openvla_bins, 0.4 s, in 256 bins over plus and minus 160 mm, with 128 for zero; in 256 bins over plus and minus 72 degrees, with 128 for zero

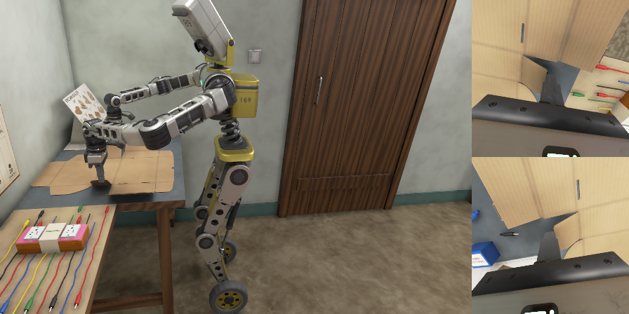R -595 -80 1527, -5 90 43, 18 43 -88, 0. L -520 85 1172, -5 91 40, 20 40 -89, 0. Base. Camera 657, 5 -91 -41

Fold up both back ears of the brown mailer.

137 143 86 128 128 128 1 119 105 167 128 128 128 0 128 128 128
